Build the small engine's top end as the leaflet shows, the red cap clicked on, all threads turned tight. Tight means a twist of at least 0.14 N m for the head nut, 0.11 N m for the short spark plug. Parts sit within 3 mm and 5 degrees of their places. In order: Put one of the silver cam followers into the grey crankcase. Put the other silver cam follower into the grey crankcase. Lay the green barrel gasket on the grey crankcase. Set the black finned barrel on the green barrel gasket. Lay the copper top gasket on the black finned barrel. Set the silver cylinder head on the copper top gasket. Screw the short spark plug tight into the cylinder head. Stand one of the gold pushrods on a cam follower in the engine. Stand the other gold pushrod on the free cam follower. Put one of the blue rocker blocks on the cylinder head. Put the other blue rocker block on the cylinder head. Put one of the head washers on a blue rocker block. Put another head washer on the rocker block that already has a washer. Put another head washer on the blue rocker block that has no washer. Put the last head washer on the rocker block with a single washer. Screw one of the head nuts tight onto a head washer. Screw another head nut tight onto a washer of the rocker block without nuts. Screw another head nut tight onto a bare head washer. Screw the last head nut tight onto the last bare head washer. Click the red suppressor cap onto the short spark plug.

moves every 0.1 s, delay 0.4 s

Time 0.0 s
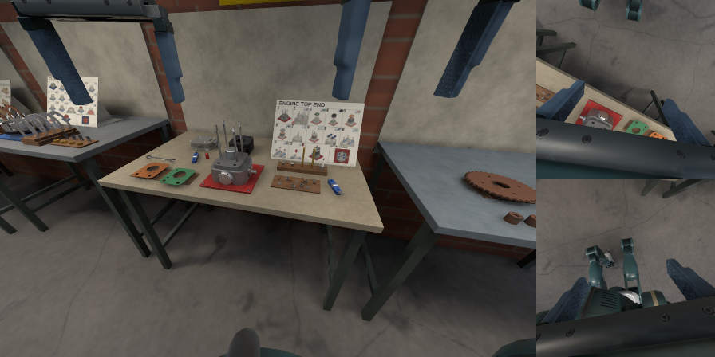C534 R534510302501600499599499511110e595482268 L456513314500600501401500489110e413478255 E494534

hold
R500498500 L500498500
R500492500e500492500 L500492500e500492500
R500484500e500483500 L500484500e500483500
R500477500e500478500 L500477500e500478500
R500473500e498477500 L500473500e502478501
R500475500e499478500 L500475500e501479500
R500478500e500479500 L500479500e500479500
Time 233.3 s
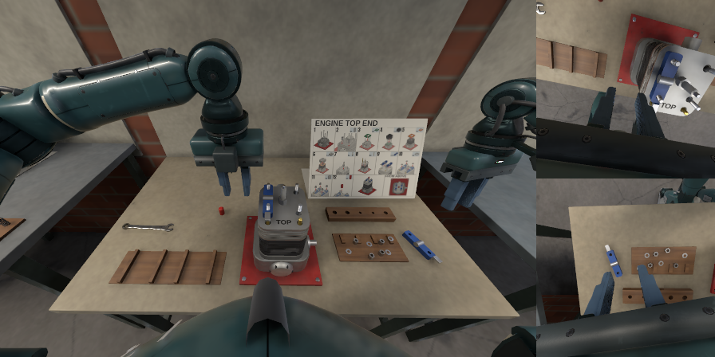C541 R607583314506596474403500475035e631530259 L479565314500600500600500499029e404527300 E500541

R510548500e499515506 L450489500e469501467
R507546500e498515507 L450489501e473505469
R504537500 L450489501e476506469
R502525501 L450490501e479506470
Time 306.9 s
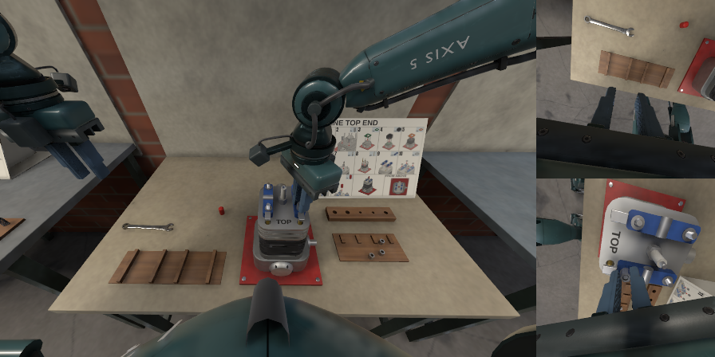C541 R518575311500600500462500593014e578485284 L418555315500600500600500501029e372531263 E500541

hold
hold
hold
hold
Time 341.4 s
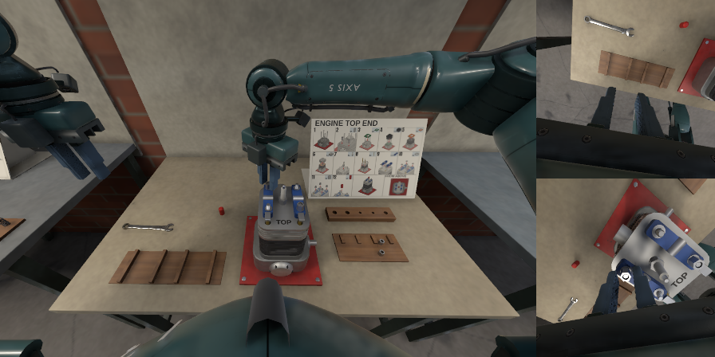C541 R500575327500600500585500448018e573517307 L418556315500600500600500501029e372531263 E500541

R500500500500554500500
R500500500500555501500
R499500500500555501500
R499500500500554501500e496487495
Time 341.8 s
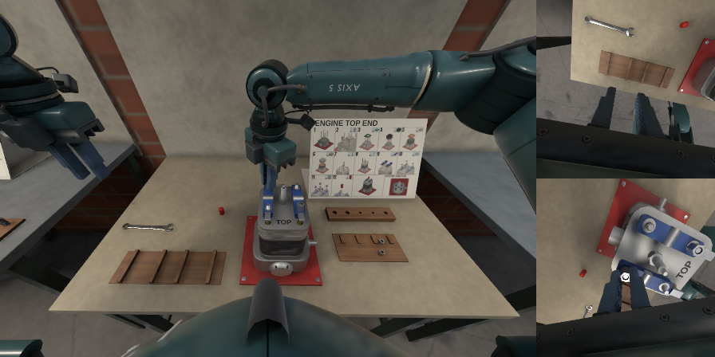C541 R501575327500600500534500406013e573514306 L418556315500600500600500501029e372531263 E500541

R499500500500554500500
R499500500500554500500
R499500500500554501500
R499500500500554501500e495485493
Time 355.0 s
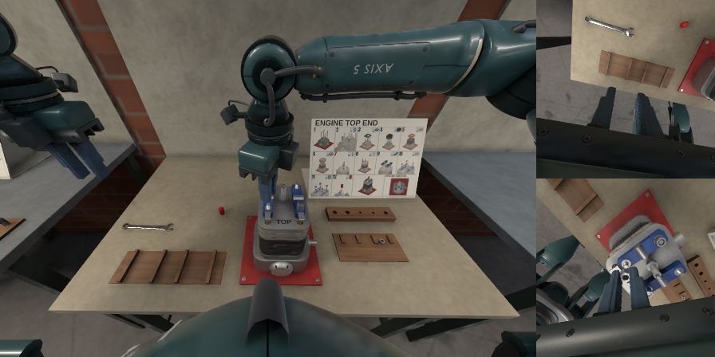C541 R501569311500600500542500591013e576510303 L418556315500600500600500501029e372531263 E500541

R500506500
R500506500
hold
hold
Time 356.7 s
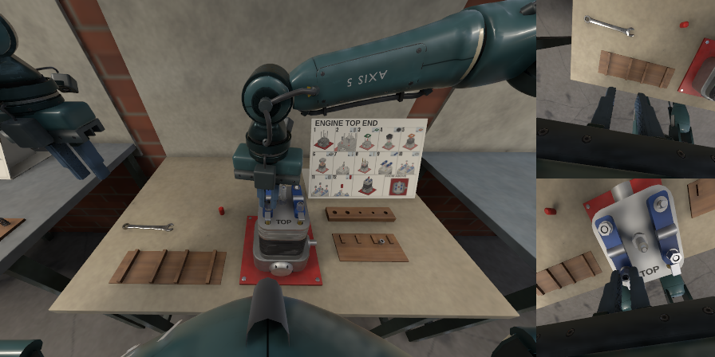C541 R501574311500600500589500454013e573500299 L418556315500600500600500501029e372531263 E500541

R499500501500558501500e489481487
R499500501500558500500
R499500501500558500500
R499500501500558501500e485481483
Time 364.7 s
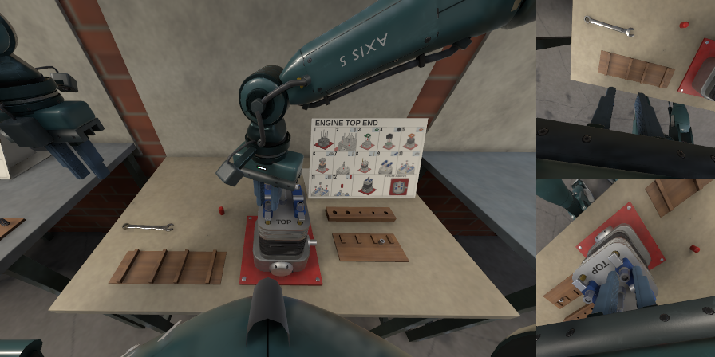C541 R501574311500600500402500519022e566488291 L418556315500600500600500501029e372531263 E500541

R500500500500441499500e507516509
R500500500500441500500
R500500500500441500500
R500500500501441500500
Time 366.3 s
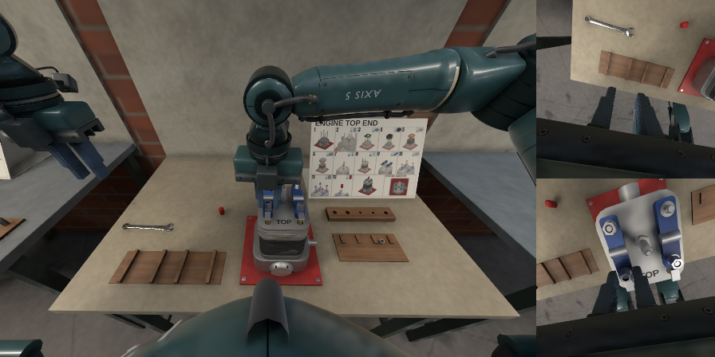C541 R501575311500600500599500515022e576516305 L418556315500600500600500501029e372531263 E500541

R501500500500555500500
R501500500500559500500
R500500500500560500500
R500500500500560500500e498485495
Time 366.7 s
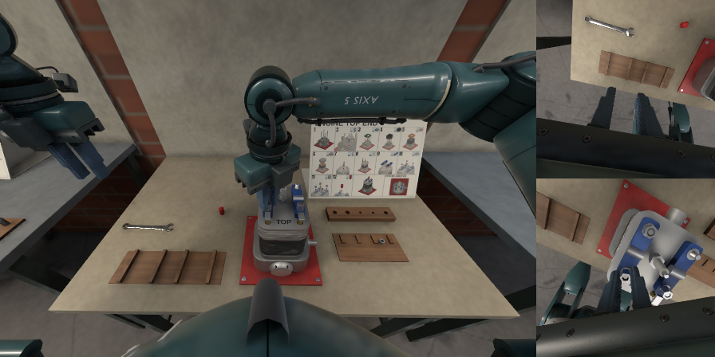C541 R501575311500600500585500553013e576517306 L418556315500600500600500501029e372531263 E500541

R500500500500559501500
R500500500500559501500e498484493
R500500500500559501500
R500500501500559501500
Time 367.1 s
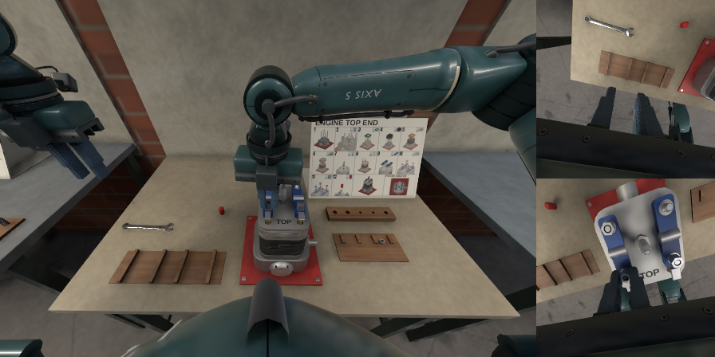C541 R501575311500600500591500459013e575511304 L418555315500600500600500501029e372531263 E500541

R499500501500559501500e496484493
R499500501500559501500
R499500501500559501500
R499500501500559501500e493482489
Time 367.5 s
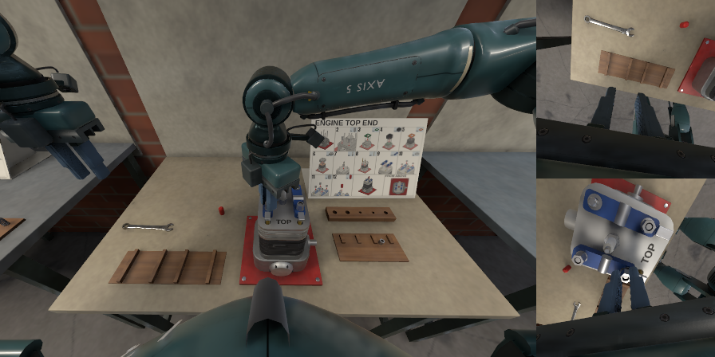C541 R501575311500600500538500407013e574505301 L418556315500600500600500501029e372531263 E500541

R499500501500560501500
R499500501500560500500
R499500501500559500500
R499499501500559500500e488480486
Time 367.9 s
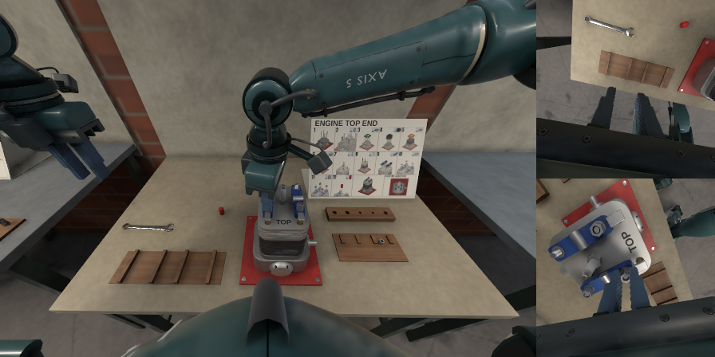C541 R501575311500600500454500411013e572498298 L418556315500600500600500501029e372531263 E500541

R499499501500559501500
R499499501501559501500
R499499501501559500500
R499499501500559500500
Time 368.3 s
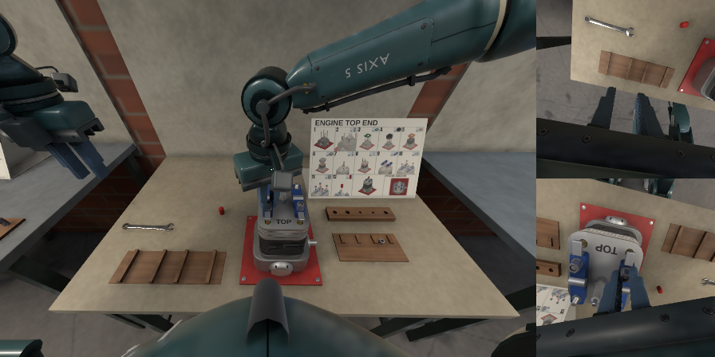C541 R501575311500600499401500490013e567491293 L418555315500600500600500501029e372531263 E500541

R499499501500559501500e480482481
R499499501500555501500
R499499501500535500500
hold
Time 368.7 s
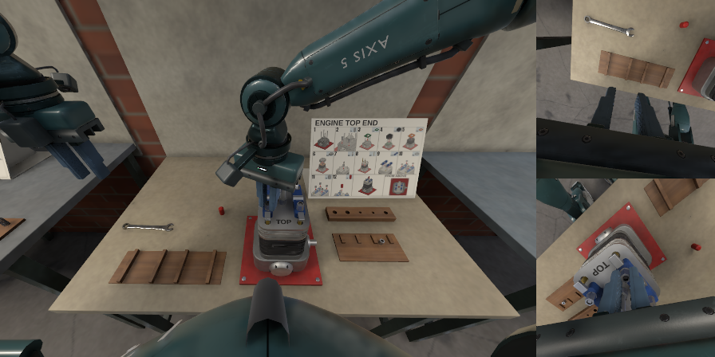C541 R501575311500600500428500570013e561483286 L418556315500600500600500501029e372531263 E500541

hold
hold
R500499501501475500510
R500499501501451500509
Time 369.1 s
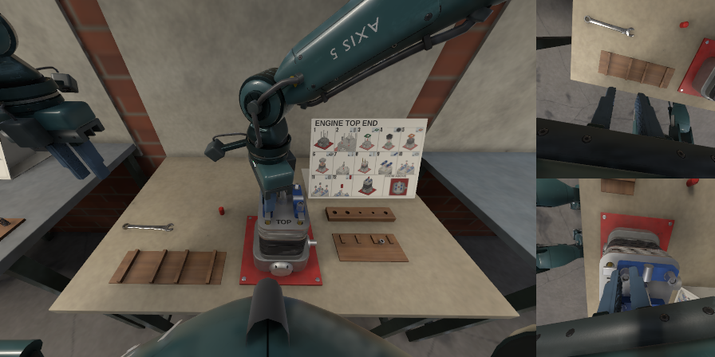C541 R501575311500600500473500596013e556479281 L418556315500600500600500501029e372531263 E500541

R500499501500441500500
R500501500500441499500
R500501499500441499500
R500500499500441499500
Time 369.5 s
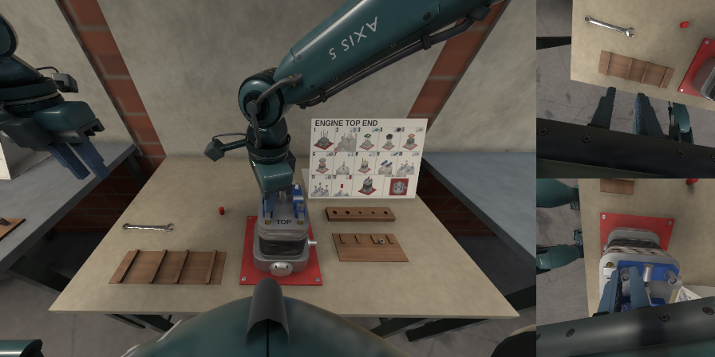C541 R501575311500600501452500588018e560481284 L418556315500600500600500501029e372531263 E500541

R501500500500441500500
R500500501501441500500e511517512
R500501500501441500500
R500500500500441499500
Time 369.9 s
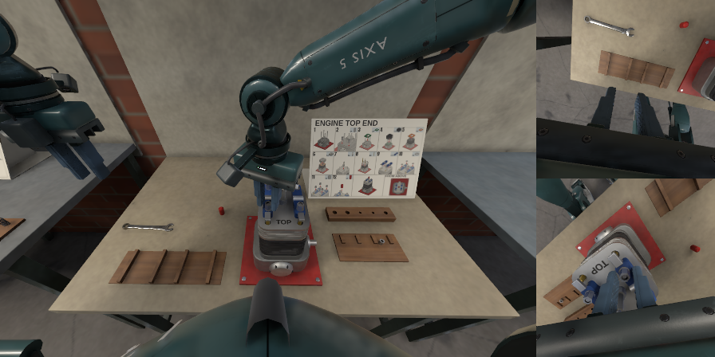C541 R501575311500600500402500519022e567489292 L418556315500600500600500501029e372531263 E500541

R501500500500441499500
R500500500500441499500e506515509
R500501500500441499500
R500500500500441500500
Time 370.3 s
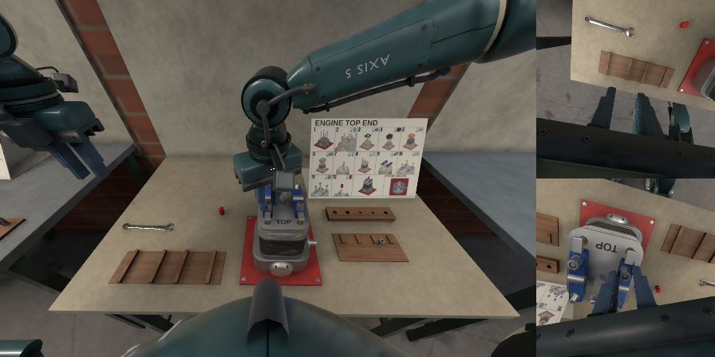C541 R501575311500600500422500437022e571497297 L418556315500600500600500501029e372531263 E500541

R500500500500441500500e505515507
R500500500501441500500
R500501500501441499500
R500501500500441499500
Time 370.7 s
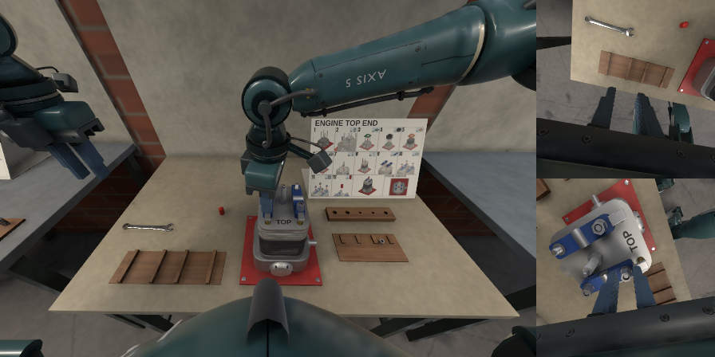C541 R501575311500600500498500400022e574505301 L418556315500600500600500501029e372531263 E500541

R500500500500441499500e502512505
R500500500500441500500
R500500500500441499500
R500500500500441499500e500512504
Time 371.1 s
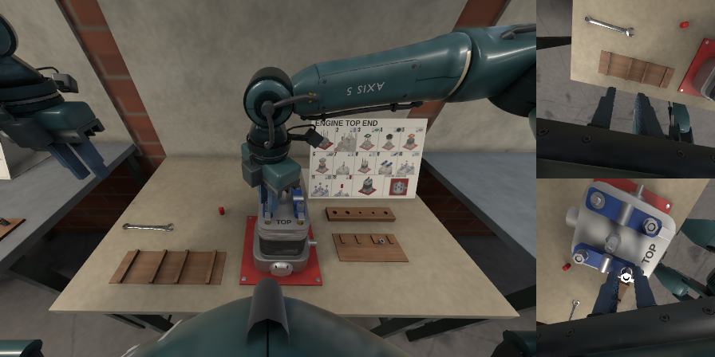C541 R501575311500600501575500434022e575511304 L418556315500600500600500501029e372531263 E500541

R500500500500441499500
R501500500500449500479
R500500500500489500500e501501500
R500501500500532500500
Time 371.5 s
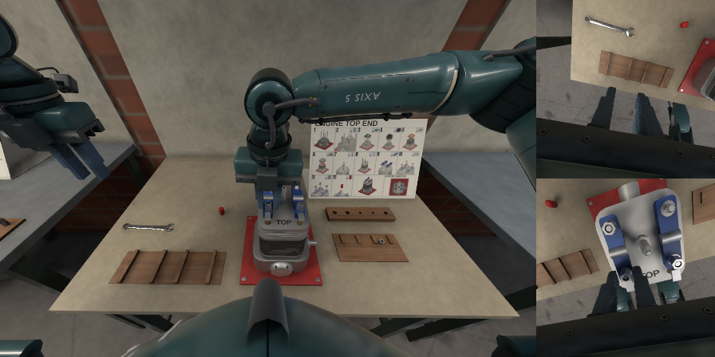C541 R501575311500600500597500526022e576516306 L418556315500600500600500501029e372531263 E500541

R501500501500555500500
R501500500500560500500e499487496
R500500500500560500500
R500500500500559501500e498484494
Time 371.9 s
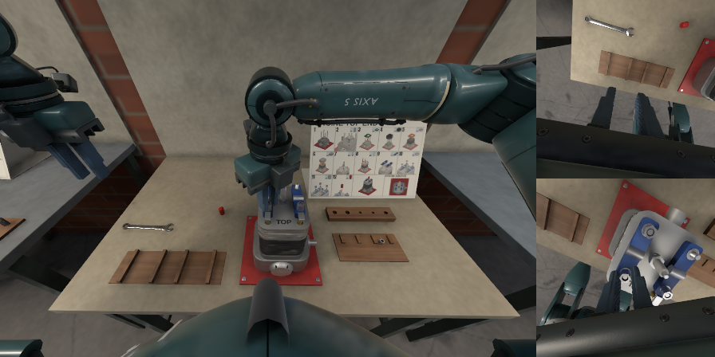C541 R501575311500600500585500553014e576517306 L418556315500600500600500501029e372531263 E500541

R500500500500559501500
R500500500500559501500
R500500500500559501500e497485494
R500500500500559501500
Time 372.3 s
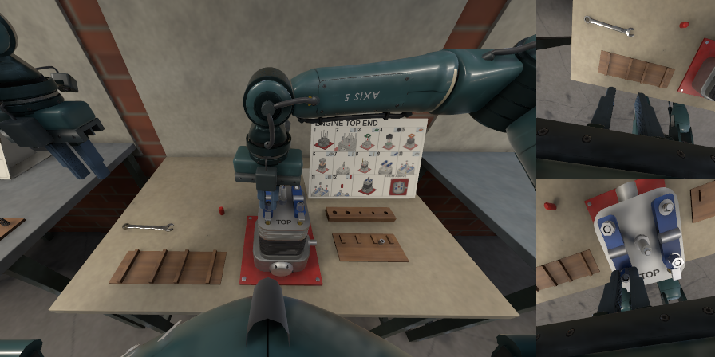C541 R501575311500600500591500459013e575512304 L418556315500600500600500501029e372531263 E500541

R499500501500559501500
R499500501500559501500e495484492
R499500501500560501500
R499500501500560501500
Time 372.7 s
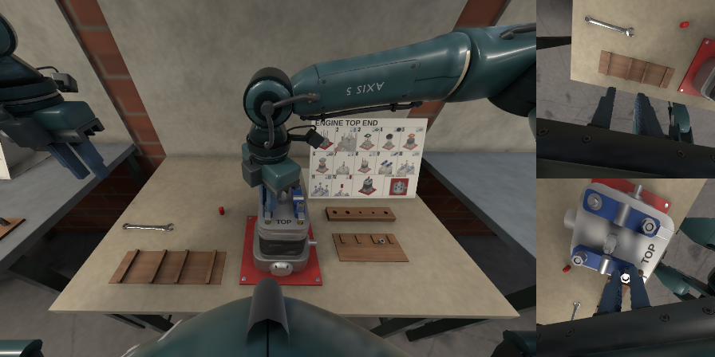C541 R501575311500600500538500408013e574506302 L418556315500600500600500501029e372531263 E500541

R499500501500559501500e492482489
R499500501500559501500
R499500501500559501500
R499500501500559500500
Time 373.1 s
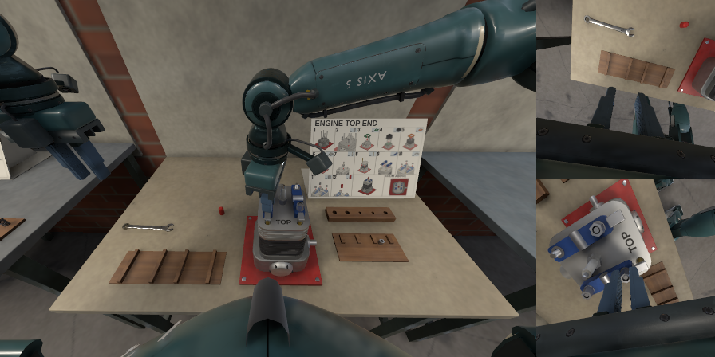C541 R501575311500600500453500412013e572499298 L418556315500600500600500501029e372531263 E500541

R499500501500559500500e487480485
R499500501500559501500
R499499501500559501500
R499499501500559500500
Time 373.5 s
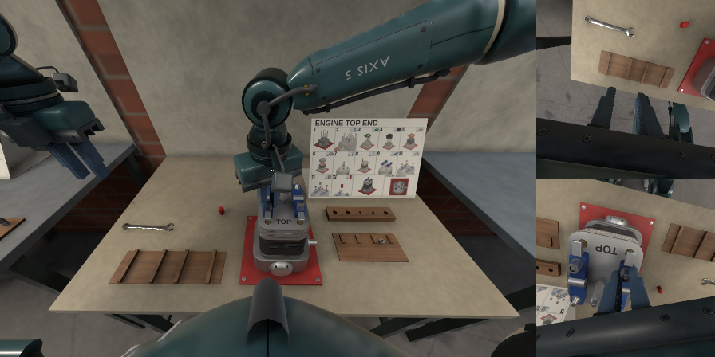C541 R501575311500600500402500479013e568492293 L418555315500600500600500501029e372531263 E500541

R499499501500559500500
R499499501500555501500
R500499501501535500500
R500499501501513500500
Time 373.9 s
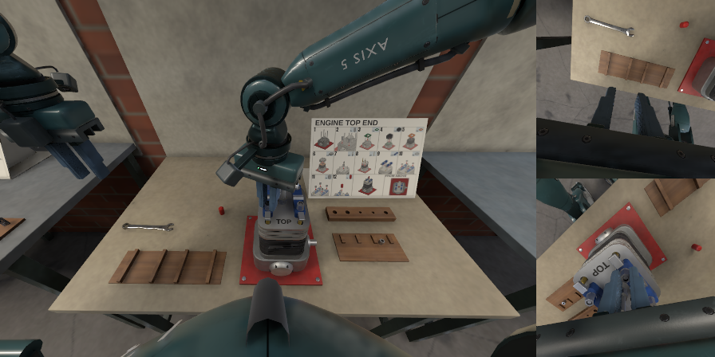C541 R501575311500600500421500561013e562484287 L418555315500600500600500501029e372531263 E500541

hold
hold
R500499501500477500510
R500499501500453500509
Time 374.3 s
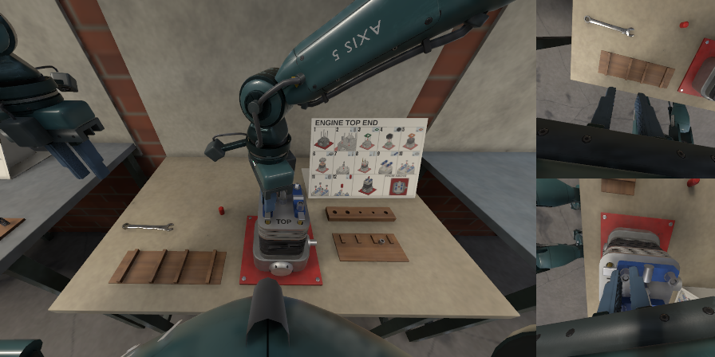C541 R501575311500600500473500596013e557480282 L418555315500600500600500501029e372531263 E500541

R500500500500444500500e516514516
R500501499501443499500
R500501499501443499500
R501501500500444499500
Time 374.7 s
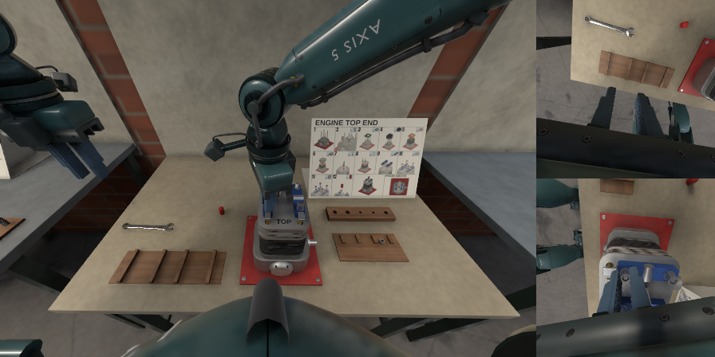C541 R501575311500600500453500588022e561482285 L418555315500600500600500501029e372531263 E500541

R501500501500444500500
R500500500500443500500
R500500500500443499500
R500500500501444499500e507515510
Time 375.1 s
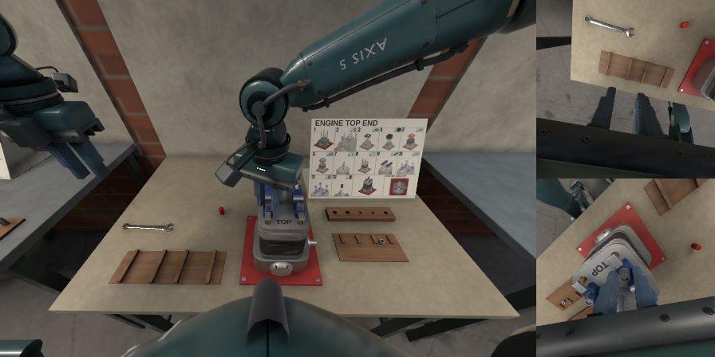C541 R501575311500600500401500513022e567489292 L418556315500600500600500501029e372531263 E500541

R500500500500444500500
R500501500500443500500
R500501500500443500500e505515508
R500500500500443499500
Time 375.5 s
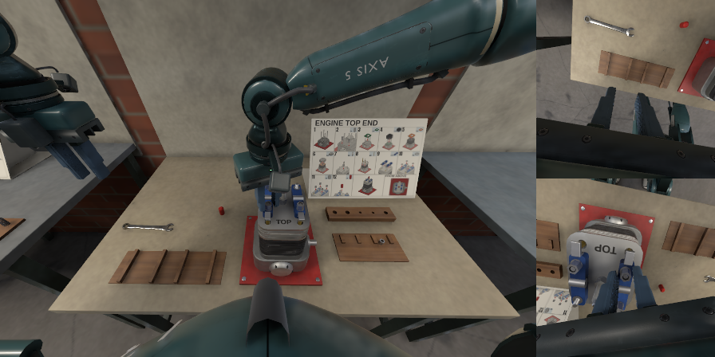C541 R501575311500600500418500443022e571497297 L418556315500600500600500501029e372531263 E500541

R500500500501444499500
R500500500500444500500
R501500500500443500500e505513505
R500500500500443499500
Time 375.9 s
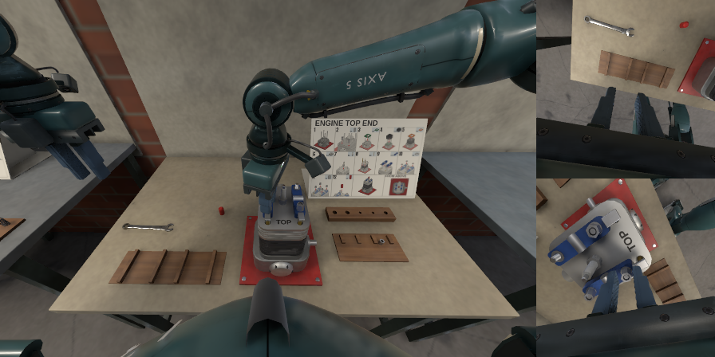C541 R501575311500600500497500400022e573504301 L418556315500600500600500501029e372531263 E500541

R500501500501443499500
R500501500500451500479
R500500500500491500500
R500500500500535500500e498489496
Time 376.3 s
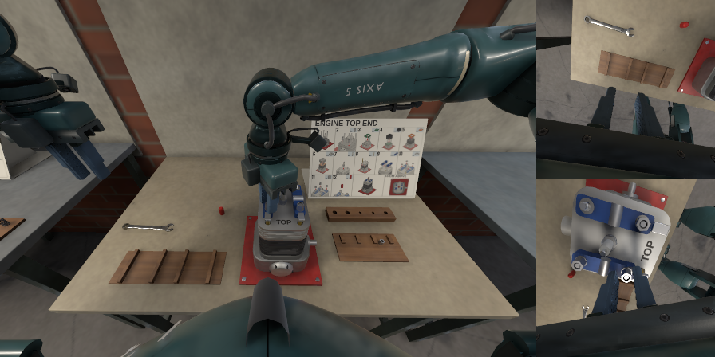C541 R501575311500600500565500424022e575510303 L418556315500600500600500501029e372531263 E500541

R499500499500556500500
R499500500500560501500
R499500500500560501500e497484493
R499499500500560501500
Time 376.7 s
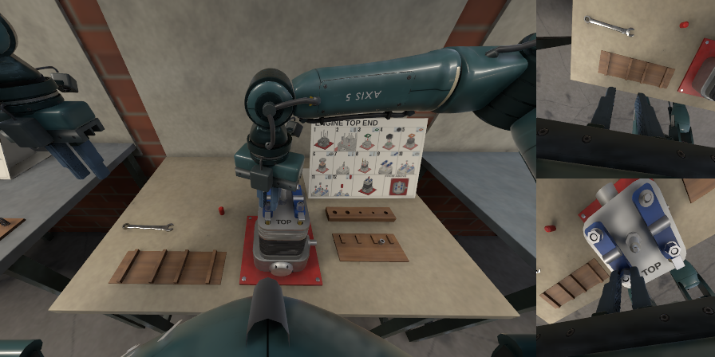C541 R501575311500600500588500452013e575511304 L418556315500600500600500501029e372531263 E500541

R498499500500560501500
R498499501500561501500e494483491
R498499501500561501500
R498499501500560501500
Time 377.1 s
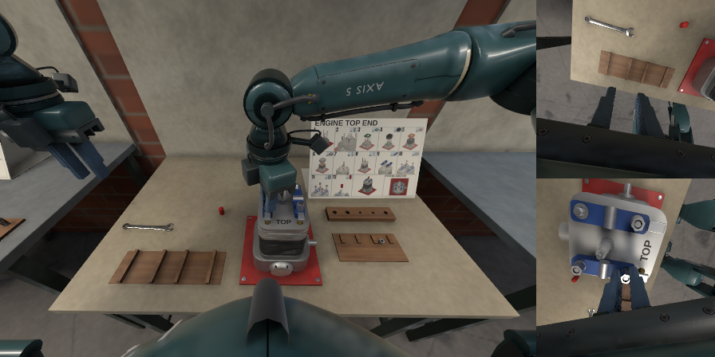C541 R501575311500600500519500402013e574505301 L418556315500600500600500501029e372531263 E500541

R498499502501560501500e492481489
R498499502501560501500
R499499502501560501500
R499499502501561501500e488479485
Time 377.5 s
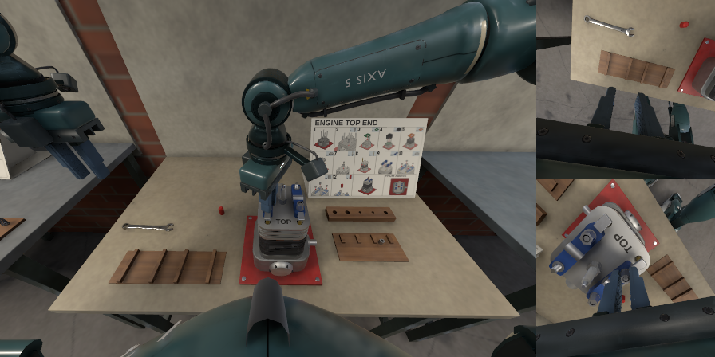C541 R501575311501600499436500423013e571498298 L418555315500600500600500501029e372531263 E500541

R499499502501561501500
R499499502500559501500
R500499502500552501500
R500499502500545500500e485484484
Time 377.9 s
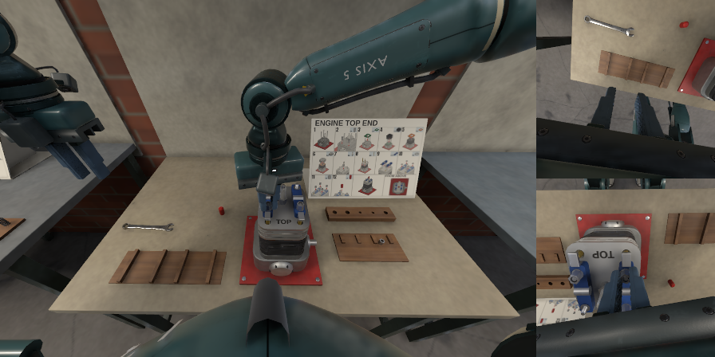C541 R501576310500600499400500501013e567490292 L418556315500600500600500501029e372531263 E500541

R500499502500542500500
R500499501501539500500
R499499501501525500500
hold
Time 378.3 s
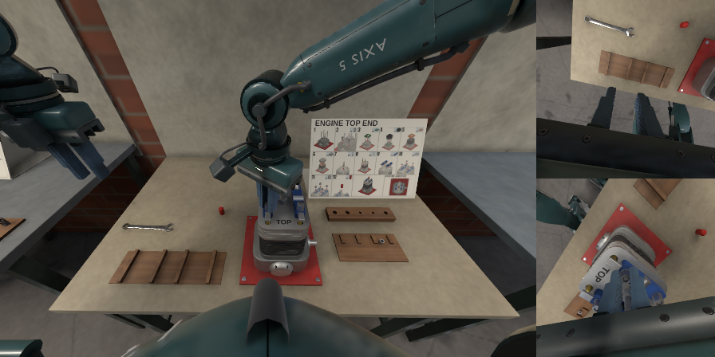C541 R501576311500600499437500578013e561483286 L418556315500600500600500501029e372531263 E500541

hold
hold
R499499501500511501500
R499499501500520501500
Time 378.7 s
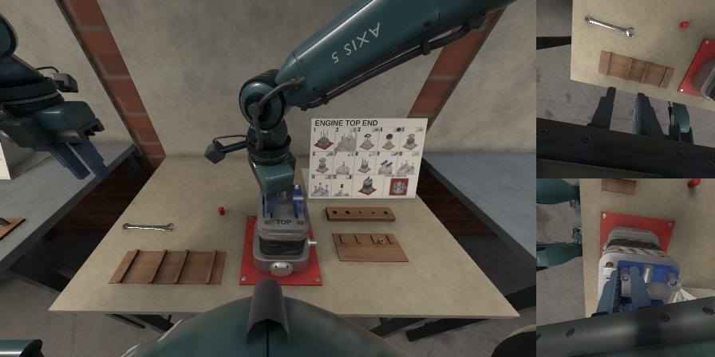C541 R501576311501600500470500595014e557480282 L418556315500600500600500501029e372531263 E500541

R499499501500515500500
hold
hold
R500499500501515501500
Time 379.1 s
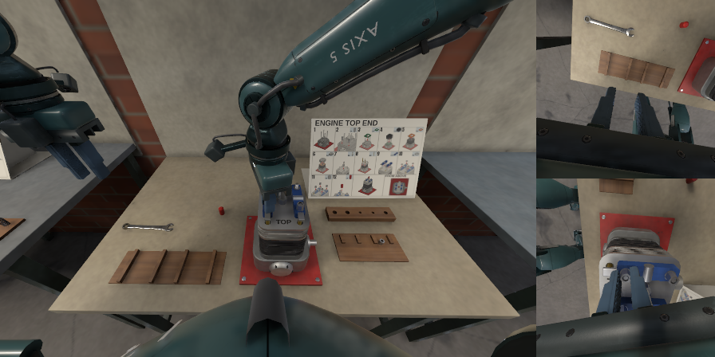C541 R501576311500600500480500598014e556479281 L418556315500600500600500501029e372531263 E500541

R500499500501528501500
R500499500500521500500
R500499500500508500500
hold
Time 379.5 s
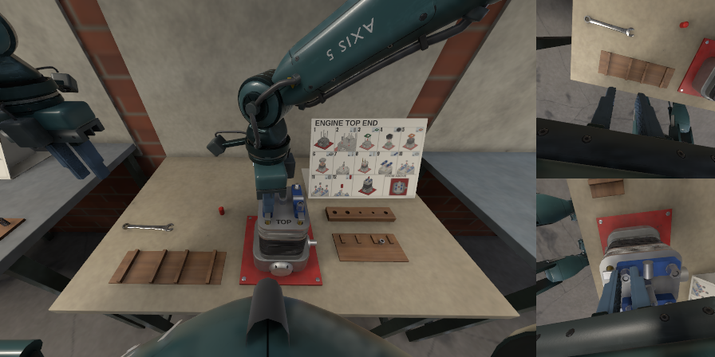C541 R501576311500600500498500600014e554478280 L418556315500600500600500501029e372531263 E500541

hold
hold
hold
hold
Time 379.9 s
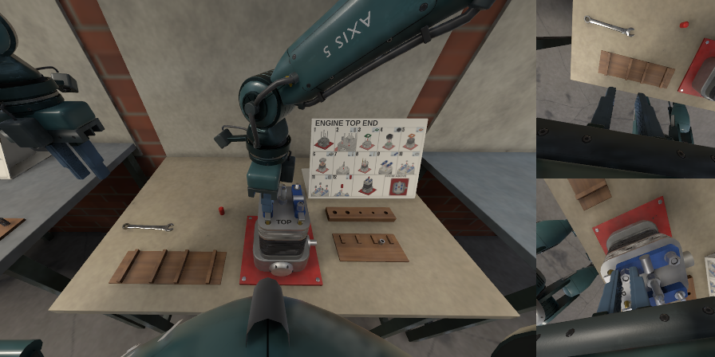C541 R501576311500600500518500598013e552477278 L418556315500600500600500501029e372531263 E500541

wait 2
R500499500500480500510
R500499500500460499508
R500499500500453499500
R500500500500453500500
R500500500500453500500
R500500500501457499479
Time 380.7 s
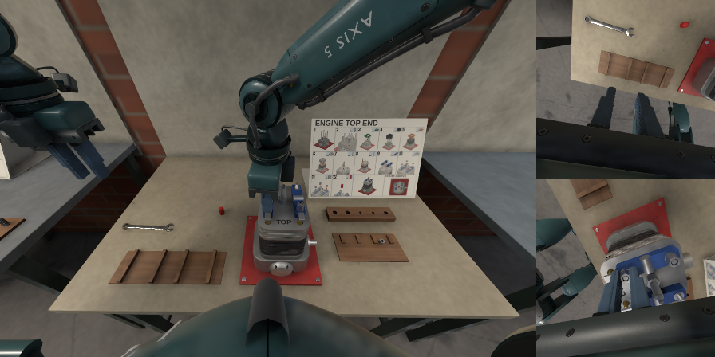C541 R501575311500600500489500599021e555478280 L418556315500600500600500501029e372531263 E500541

R500500500501480500500
R499500501500506500500
R499500501500519500500
R499500501500520501500
